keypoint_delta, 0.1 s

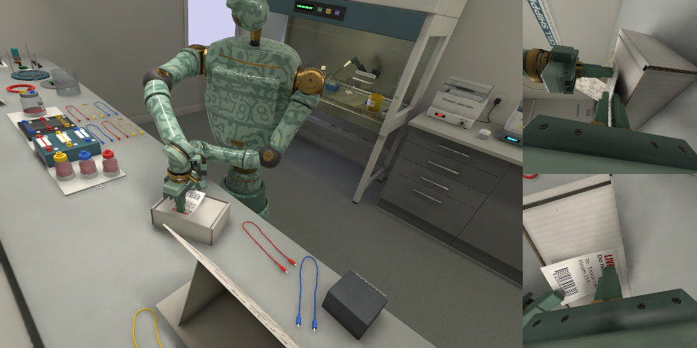R -181 616 680, -1 100 0, -30 -1 -95, 0. L -164 607 775, 8 19 -98, 7 98 19, 6. Base. Camera 705, 7 55 83, 99 -13 0

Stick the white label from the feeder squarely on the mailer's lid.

R500506500500500499499500499 L500498502500506502500496500 B500500500
